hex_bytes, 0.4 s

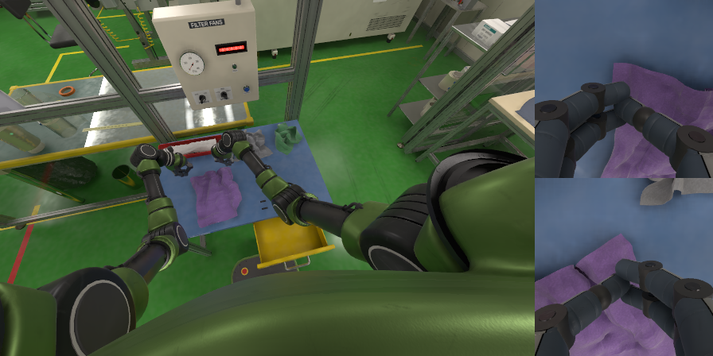R -209 788 505, -4 99 17, 100 3 7, 0, tips 0 -4 144, 12 2 146, -12 3 145. L -401 788 448, -3 99 13, 91 -2 40, 0, tips 0 1 143, 12 -4 145, -12 -3 146. Base. Camera 1692, 0 89 47, 100 0 0

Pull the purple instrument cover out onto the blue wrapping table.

7E38038B2800800800FFF80080080080080F80180080E7FF7E67F98B0800800800FFF80087983E80079A8278007A4835800800800
